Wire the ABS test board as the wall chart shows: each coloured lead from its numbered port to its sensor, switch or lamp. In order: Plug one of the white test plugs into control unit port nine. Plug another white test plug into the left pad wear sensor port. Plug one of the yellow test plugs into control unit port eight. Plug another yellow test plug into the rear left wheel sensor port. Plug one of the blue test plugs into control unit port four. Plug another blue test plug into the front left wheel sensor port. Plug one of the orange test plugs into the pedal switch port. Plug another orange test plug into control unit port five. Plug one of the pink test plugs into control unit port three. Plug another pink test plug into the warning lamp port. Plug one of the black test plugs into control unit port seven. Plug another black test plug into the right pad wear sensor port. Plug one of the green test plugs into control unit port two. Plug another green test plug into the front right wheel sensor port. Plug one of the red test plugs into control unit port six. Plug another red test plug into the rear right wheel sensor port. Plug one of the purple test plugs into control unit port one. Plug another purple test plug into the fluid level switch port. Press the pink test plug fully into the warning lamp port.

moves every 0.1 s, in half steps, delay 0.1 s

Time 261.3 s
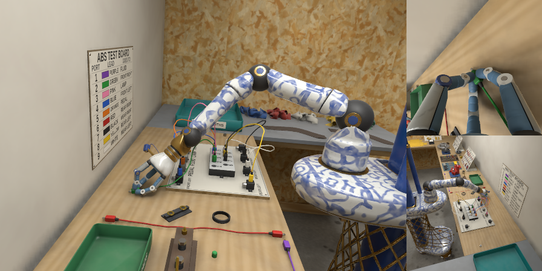C518 R453625472434567466559574531006t500493643i513504646m488504646e553531520

R500496500
R500476500
R501452502
R504428509504498499500
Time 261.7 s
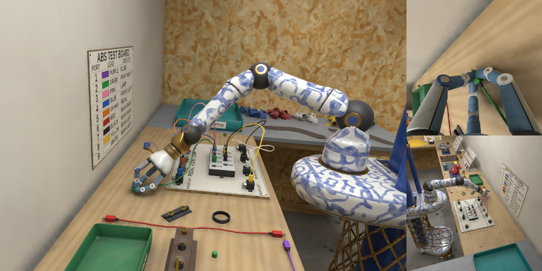C518 R453619472434567466559574531006t500493643i513504646m488504646e554527519

R505412518511496495500
R509394530519494492500t500513492i469489478
R514380541523492491500
R517372549527492489500
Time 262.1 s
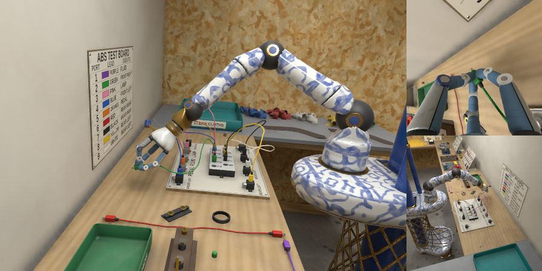C518 R456598479438573472560568542006t500493643i513504646m488504646e560505507

R516370552527490486500m529489479e545420431
R517370554529488485500e542440447
R521376563532488483500e533458463
R528396580535486481500
